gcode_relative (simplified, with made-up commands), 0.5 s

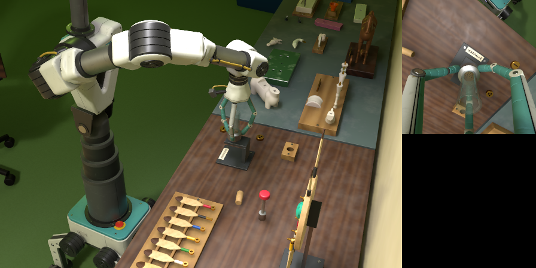R 505 107 107, 0 -1 -100, -17 99 -1, 41, tips 0 -27 199, 24 14 200, -22 14 199. Base. Camera 975 -1086 1088, -35 71 -61, 89 45 0

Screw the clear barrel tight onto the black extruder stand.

G91 G1 X0.8 Y-0.3 Z0.0 A0.2 B0.1 C44.5 S53.6
M100 (thumb) 0.0 -8.2 0.6
M100 (index) 7.2 5.3 0.7
M100 (middle) -9.3 4.4 0.8
